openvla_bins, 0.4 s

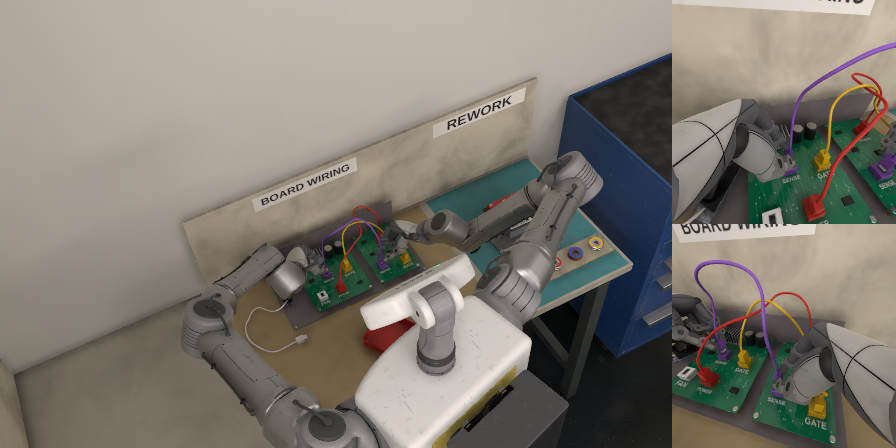R 132 84 2059, -46 73 50, -41 -68 61, 1, tips 17 39 134, 17 64 135, 7 49 68, -11 47 60. L -38 114 2054, 59 29 76, 45 66 -60, 2, tips 16 -38 134, 17 -63 135, 7 -48 67, -11 -46 60. Base. Camera 1690, -10 -65 -76

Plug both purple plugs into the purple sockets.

129 132 133 128 128 128 1 128 128 128 128 128 128 128 128 128 128 128 128 129 133 133 128 128 128 0 128 128 128 128 128 128 128 128 128 128 128 128 128 128 128
